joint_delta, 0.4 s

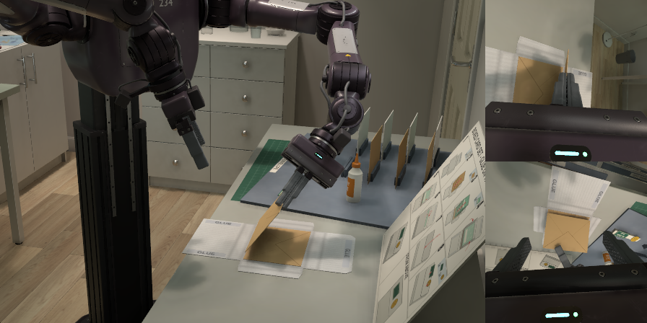R joints 126 46 -122 122 -50 11 109, 457 -90 204, 20 34 -92, -86 51 0, 110. L joints 84 38 -99 81 -40 29 -77, 565 28 108, 1 -73 -68, -63 -53 57, 0. Torso joints 734. Base. Camera 1375 -699 600, -74 57 -36, 61 79 2

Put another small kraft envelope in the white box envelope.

L494497497493505500495500 B500500500
